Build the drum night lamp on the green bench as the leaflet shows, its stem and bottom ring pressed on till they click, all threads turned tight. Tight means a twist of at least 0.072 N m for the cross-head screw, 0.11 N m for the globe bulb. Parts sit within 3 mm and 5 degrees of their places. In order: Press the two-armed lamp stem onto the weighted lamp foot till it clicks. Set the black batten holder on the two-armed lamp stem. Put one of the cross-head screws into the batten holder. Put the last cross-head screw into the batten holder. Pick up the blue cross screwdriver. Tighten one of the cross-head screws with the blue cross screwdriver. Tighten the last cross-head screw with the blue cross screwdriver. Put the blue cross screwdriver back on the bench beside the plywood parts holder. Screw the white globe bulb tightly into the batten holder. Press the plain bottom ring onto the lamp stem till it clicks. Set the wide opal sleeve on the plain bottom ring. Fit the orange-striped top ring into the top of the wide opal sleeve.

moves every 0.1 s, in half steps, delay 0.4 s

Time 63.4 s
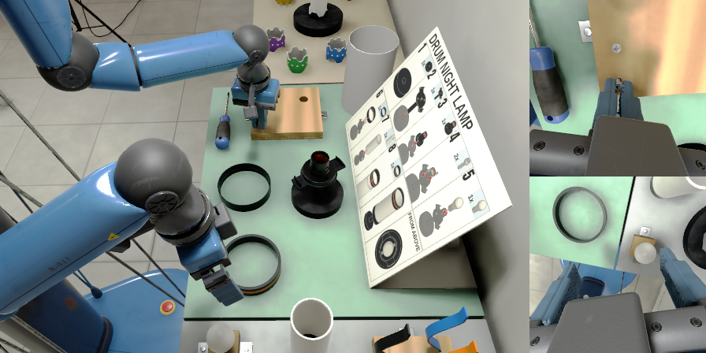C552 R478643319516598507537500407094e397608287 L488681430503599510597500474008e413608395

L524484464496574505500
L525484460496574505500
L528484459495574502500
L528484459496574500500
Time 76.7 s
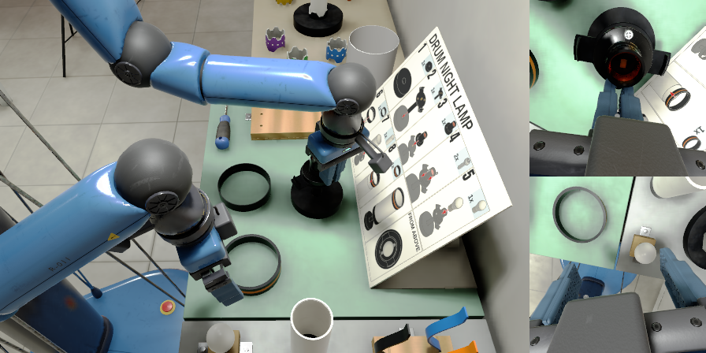C552 R478643319516598507537500407094e397608287 L522665375495599509587500550008e447600386

L500500500
hold
L500500500500500500514
hold
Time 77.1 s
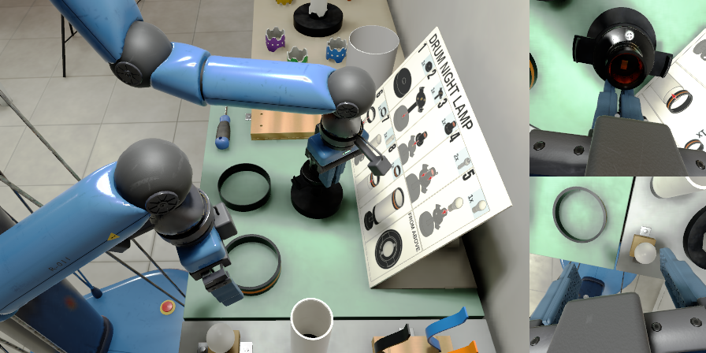C552 R478643319516598507537500407094e397608287 L522666375495599509587500550008e448600386

hold
hold
L500492500
L501460496
L505430491
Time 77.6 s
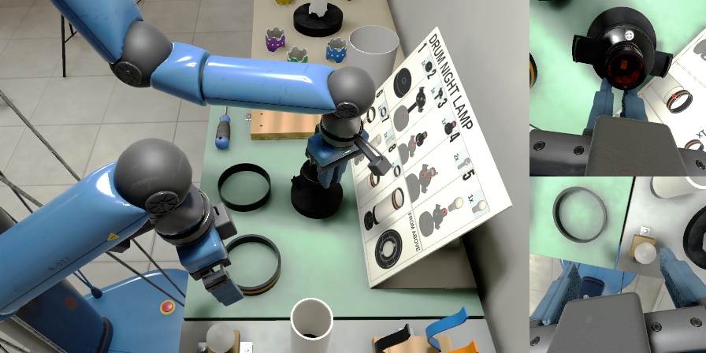C552 R478643319516598507537500407094e397608287 L522666375495599509587500550021e448600386

L505426493
L501438496
L500454500
L499466502
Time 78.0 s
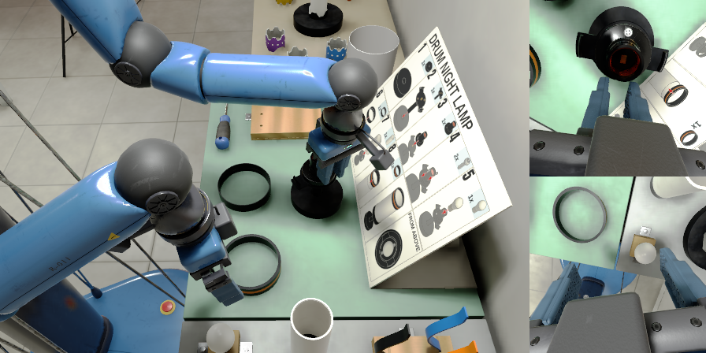C552 R478643319516598507537500407094e397608287 L523660375495599509587500550022e447600386

L500482500
hold
hold
hold
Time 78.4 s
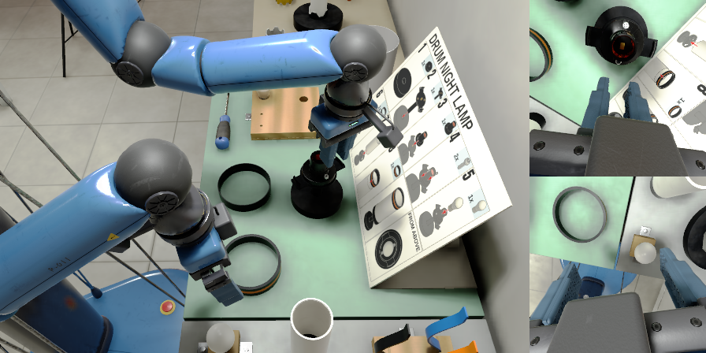C552 R478643319516598507537500407094e397608287 L523648374495599509587500550022e448599386

hold
B495505506
B487513515
R496498505498500499500 L496498505 B478521523
B473525528
B472526529
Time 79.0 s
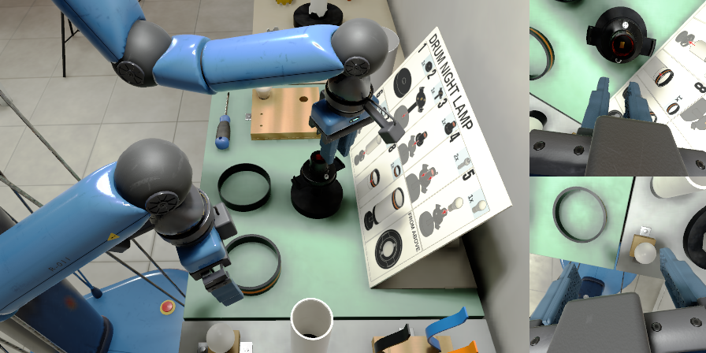C552 R478643319516598507537500407094e397608287 L523646374495599509587500550022e449599386

B475523526
B482516519
B492507510
hold
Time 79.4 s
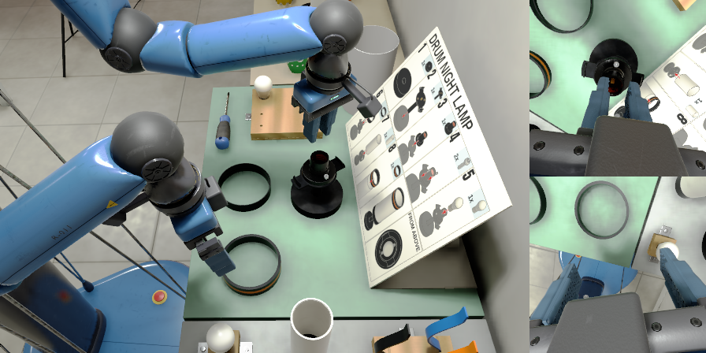C552 R473643333515598508543500410094e393608296 L514647391494599509583500555022e439599398

hold
R507502495
hold
hold
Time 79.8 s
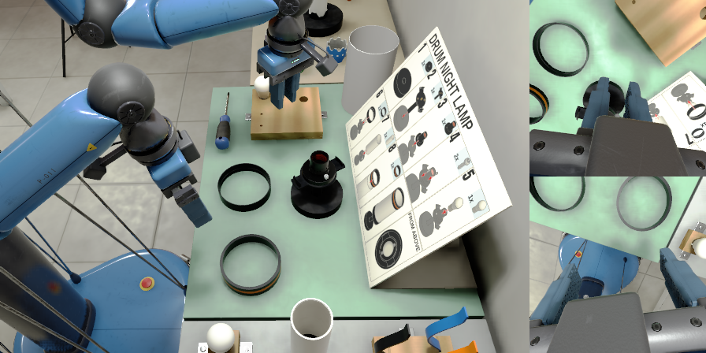C552 R463642349516598508549499413094e389608306 L501646410494600507580500560022e427599410

hold
hold
hold
hold
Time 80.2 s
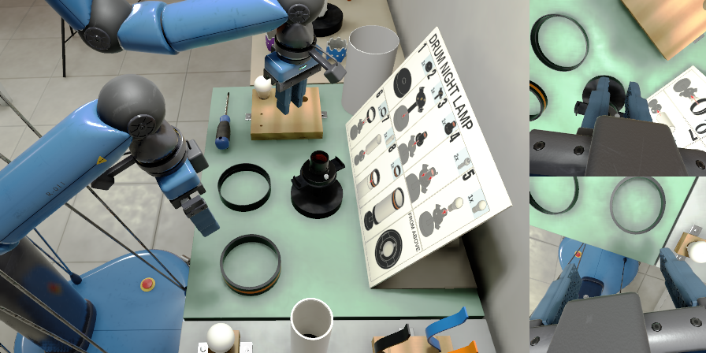C552 R466643346515598509548500413094e389608305 L504647407493599509580500560022e428599409

L492510507496532503533
L476516521495564504500
L470518527494576503500
L471518525494576503500
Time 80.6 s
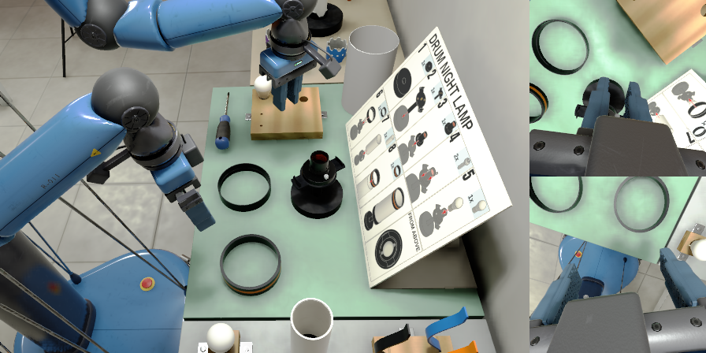C552 R465642348515598508549500413094e389608306 L503646408494599508580500560022e428599410

L473520522494576503500
L476520521495576504500
L476520521495576504500
L476520521495576504500
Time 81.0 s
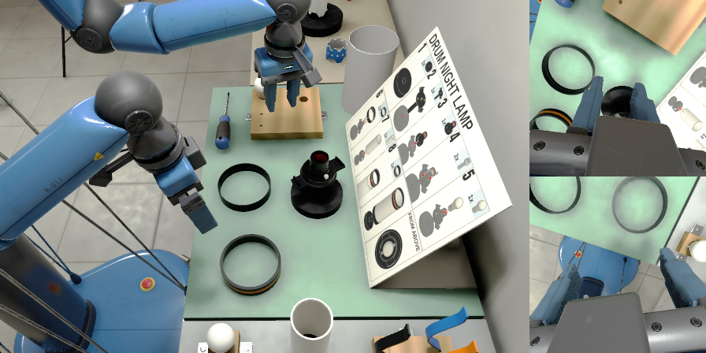C552 R465643347515598508548500413094e389608305 L500649411494600507597504525042e423601411

L473518522496576503500
L472518524495576502500
L472520524495576502500
L473520522496576503500
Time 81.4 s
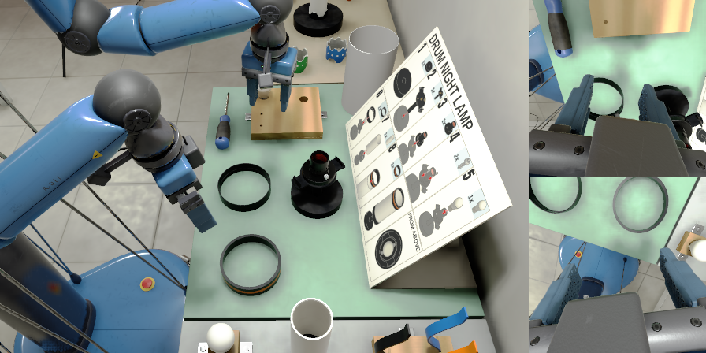C552 R465643347515598508548500413094e389608305 L494654416495600506594506467055e417603413

L475518523496576503500
L476518521496576503500
L475520523496576503500
L473520522497576501500
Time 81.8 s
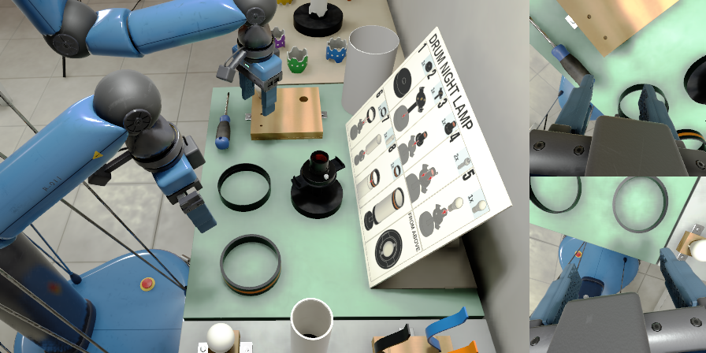C552 R465643347515598508548500413094e389608305 L488658421497600504560505421055e410605414

L473518522497576501500
L473518522497576501500
L473520522497576501500
L475520523497576501500
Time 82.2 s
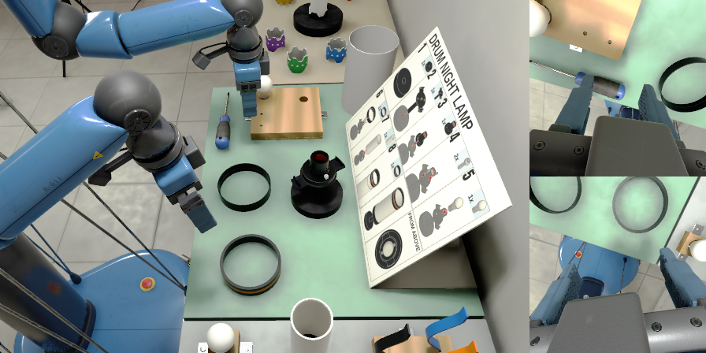C552 R465643347515598508548500413094e389608305 L482663426497600503506503400055e404606415

L475518523497576501500
L473518522498576499500
L475518523498576499500
L475520523498576499500
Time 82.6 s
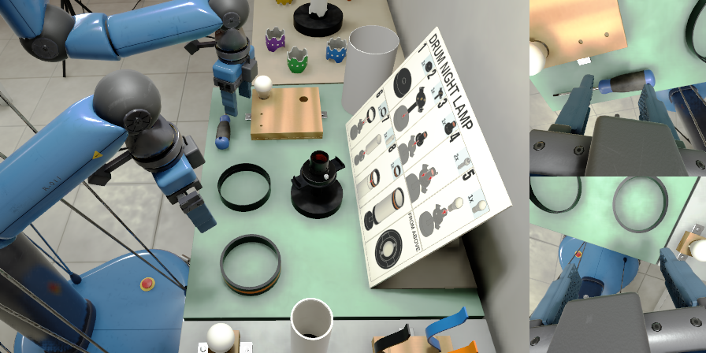C552 R465643347515598508548500413094e389608305 L476667431498600502450501413055e399607415

L476518521498572499500
L477516518500564500500
L487510511500538500500
L496502503500512500500
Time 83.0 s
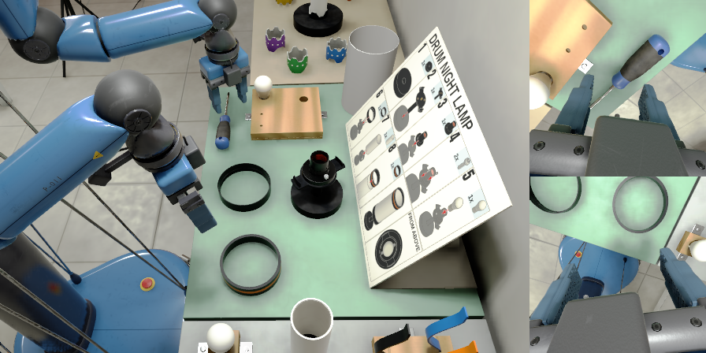C552 R465643347515598508548500413094e389608305 L470671437499600501411499455055e394608415

hold
hold
L499522502501502498500
L498544504501504498500
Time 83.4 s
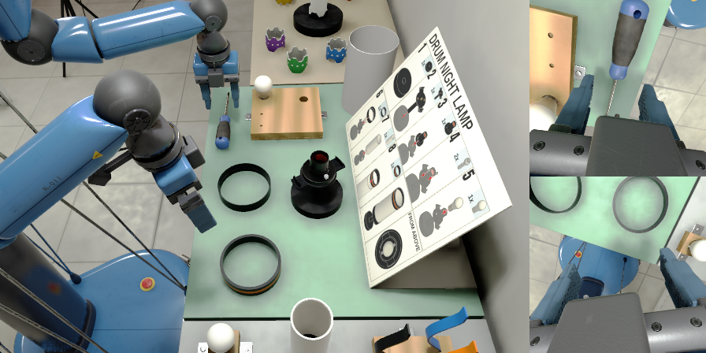C552 R465643347515598508548500413094e389608305 L466675440500600500400500498055e391608414

L498550504500504500500
L501544503
L502538501
L500532500500500500460
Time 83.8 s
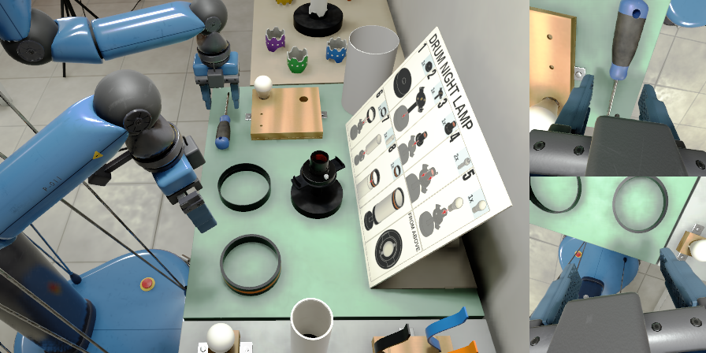C552 R465643347515598508548500413094e389608305 L466677440500600500400500500055e391608414

L498520499500500500460
L500506500501500498460
L500500500
L500500500500500500500
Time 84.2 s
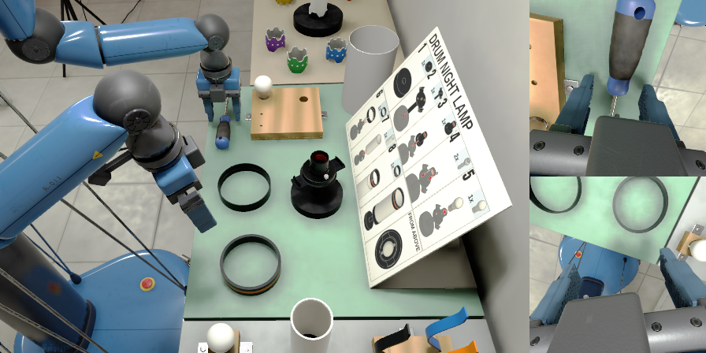C552 R465643347515598508548500413094e389608305 L466687441500600500400500501055e393608415

L500500500500500500460
L500500500500500500472
hold
hold
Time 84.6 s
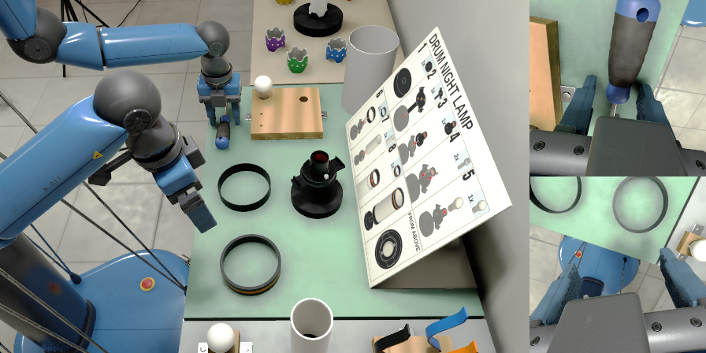C552 R465643347515598508548500413094e389608305 L466690441501600500400501501042e394608415

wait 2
L500480500
L502460496
L508446484500494491500
R503498504504498502464 L517442468498488478500
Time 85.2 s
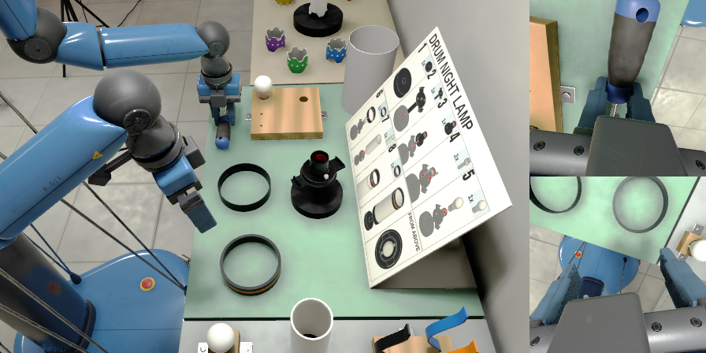C552 R465643347515598508548500413094e389608305 L466690441500600500400500501026e394608415

R519498524518484505500 L530442446493478461500
R539496547536468510500 L542446427489466443500
R551494563546458511500 L550446418483462433500
R554492566550456508500 L553442415480466431500
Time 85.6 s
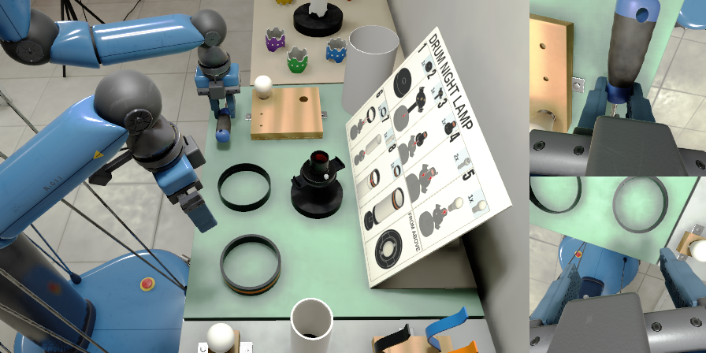C552 R465643348515598509549500413094e389608305 L467681439506600500400506498026e391608414

R554490564552460504500 L552442417474468433500
R554488562554462501500 L549442419472472436500
R551486563557464498500 L539450430475478444500
R547488561558466496500 L528460442478484455500
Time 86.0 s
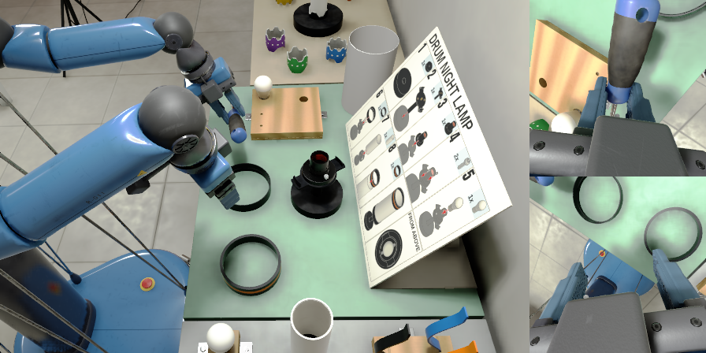C552 R474642358503593538568526431071e398607309 L477668422547588498415545472026e373606410

R537498562547474495500 L516476465484494474500
R525510565532484494500 L507490486494500490500
R505526568517492498500
R487538568
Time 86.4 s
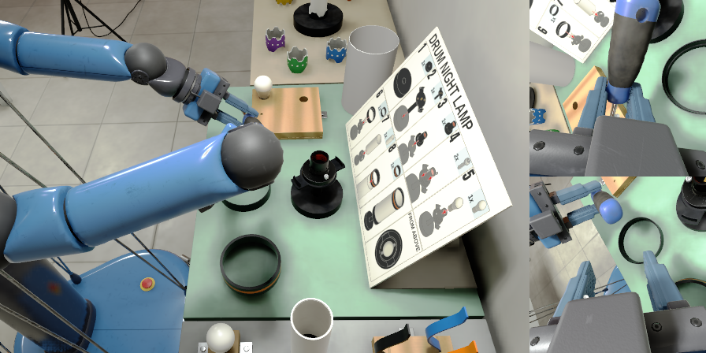C552 R486639372486569571583548470058e414604312 L486657406581559497449568447026e362603415

R482538561 L497500501
R483534550
R488526536
R492516525501500498460
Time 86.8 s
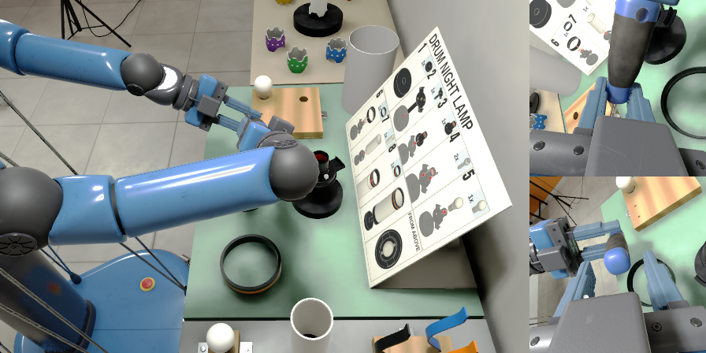C552 R490643387479553582586550490058e426599316 L488655403585552495455569443026e361603417

R495508513501500498460
R497504505498500499460
hold
hold
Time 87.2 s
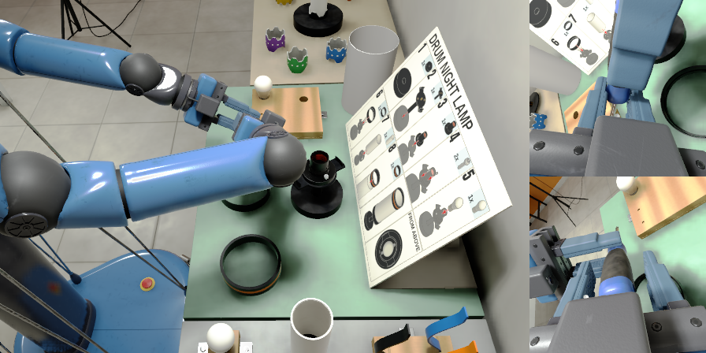C552 R487649397479553582586550490058e427598320 L487655403585552495455569444026e361603417

R500500500500500500460
R500500500500500500490
R500500500501500503490
R500500500501500503490
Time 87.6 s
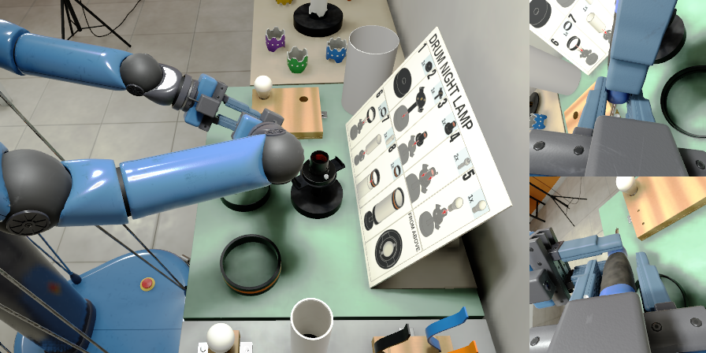C552 R487650398479554582587549490035e427598321 L487655403585552495455569444026e361603417

hold
hold
hold
hold
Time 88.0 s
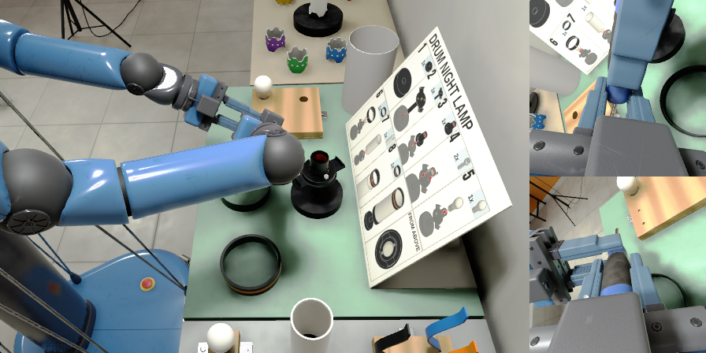C552 R487650398479553582587549491030e428598321 L487655403585553495454569444026e361603417

hold
hold
R499498502 L499498502
hold
L499498502
hold
hold
L502498501501500498529
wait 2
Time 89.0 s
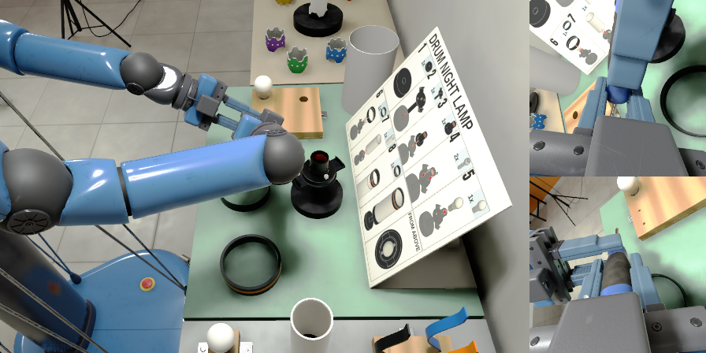C552 R487650398479553582587549491030e428598321 L487655403585553495454569444026e361603417

hold
hold
hold
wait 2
L486492502
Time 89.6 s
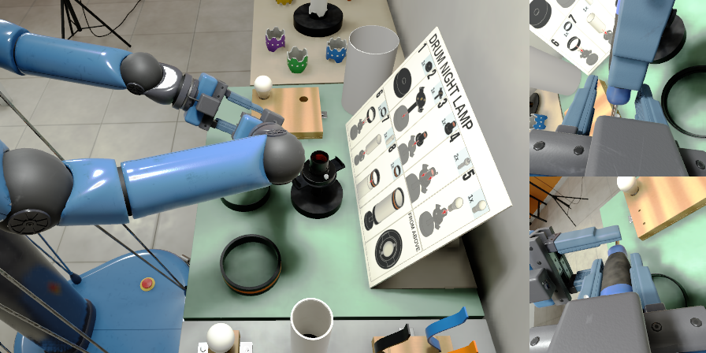C552 R487650398479553582586550490030e428598321 L488654403585552495455569444053e361603417

L461476502
L443464502
L437462503
R503492499495494488500 L447470497495494502495
R516480499489478465500 L474484484487484504500
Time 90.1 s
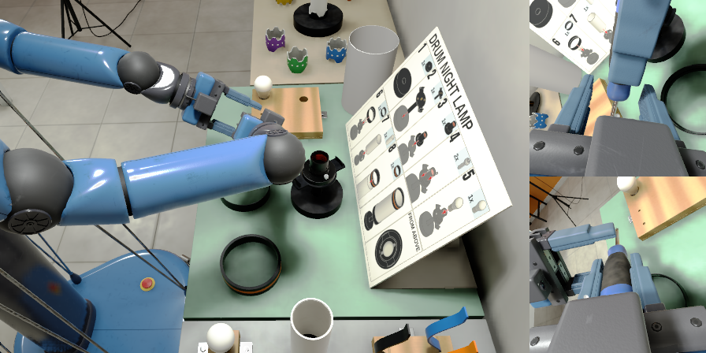C552 R487650398479553582586550490030e428598321 L485653404585552495455569444055e360603417

R527470500484466449500 L497496476481478506500
R534466500479456444500 L519510467473468509500
R537462499476450442500 L536522458466456509500
R538458497473444443500 L545526452463450510500
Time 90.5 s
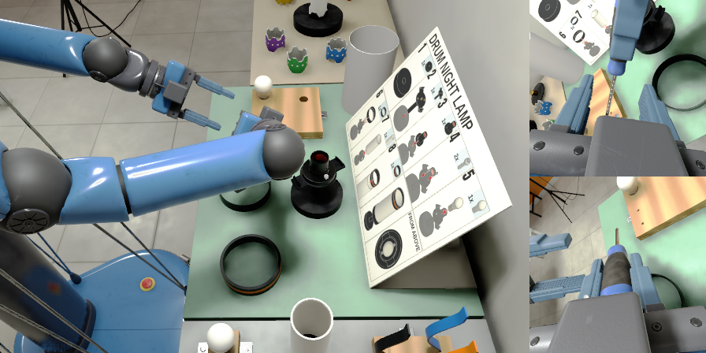C552 R487649398479557579590543493030e428598321 L473646403585553497456567440055e348597422

R538454497470436444500 L548528446460446508500
R539452495469428448500 L549530444461442505500
R539450493469424452500 L549530444462440503500
R539450495467422460500 L552530444462440500500
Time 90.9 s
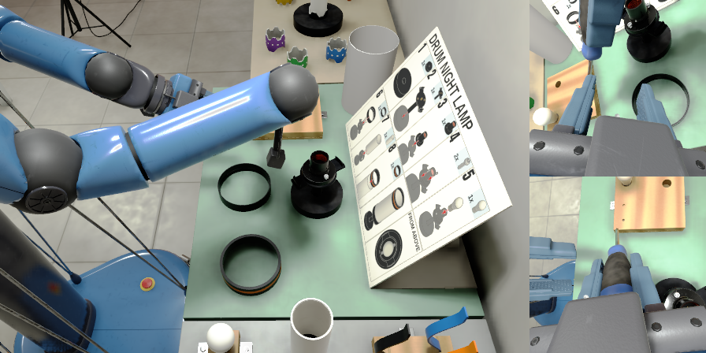C552 R495641398484578561597502523030e432595326 L478649395581559508472549417050e359601429

R540450496464420465500 L551530445464440499500
R539450495463422472500 L544526451470446498500
R534454495465428482500 L535520459477456497500
R524466497474448489500 L521512473486472497500
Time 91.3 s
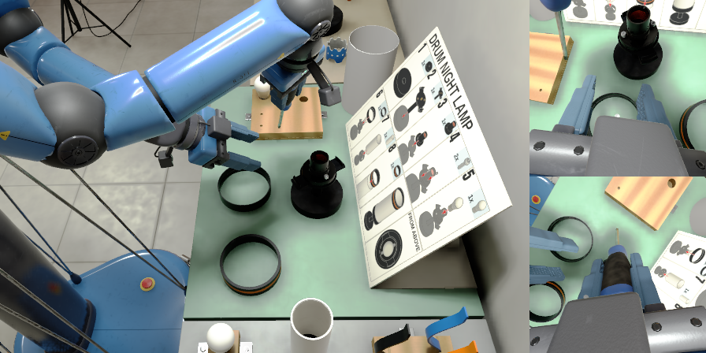C552 R505629396492596528559482579030e442583338 L491657381570566525518518403050e387608415

R510482498489476494500 L508504489492488498500
hold
L497498501500500500500
hold
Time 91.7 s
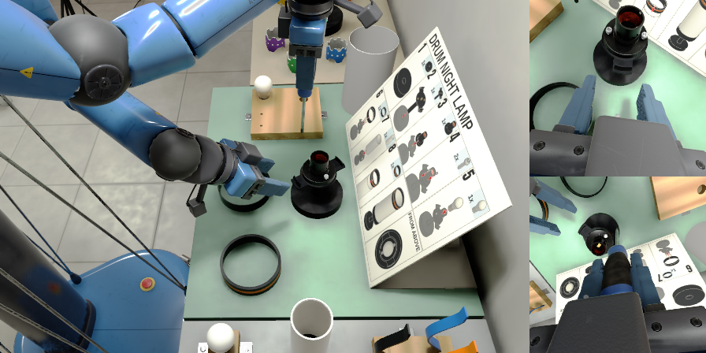C552 R512620395499600503512498599030e448573347 L499661373562570535548502412050e400607404

hold
R506510488501504503500 L519520512
R511518474501506503500 L534540522
R511518470502506501500 L535540520
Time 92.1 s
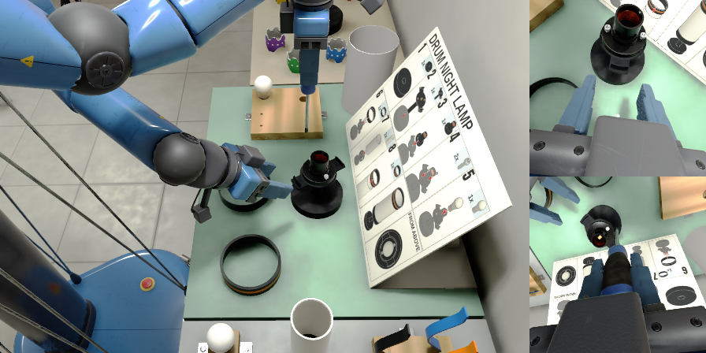C552 R512619395500600500507500600030e448571348 L499661372561570536551500414050e403606402

R509514473500506500500 L528532515
R504508484 L521524511
L513516509500500500460
R500498500 L508508506500500500460
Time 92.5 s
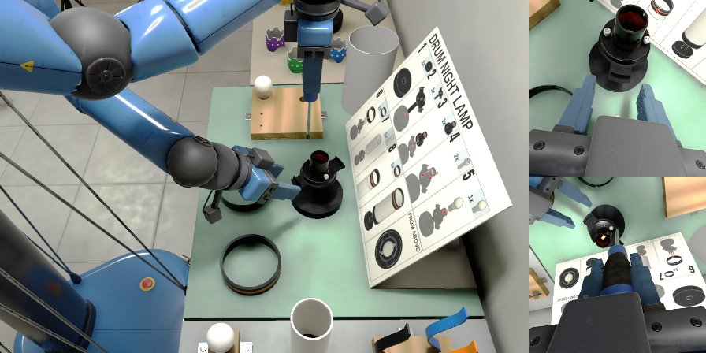C552 R514622392499600501509500600030e449571347 L504667375561570536551500414050e405605401

L503502504500500500460
hold
L500500500500500500460
L500500500500500500471
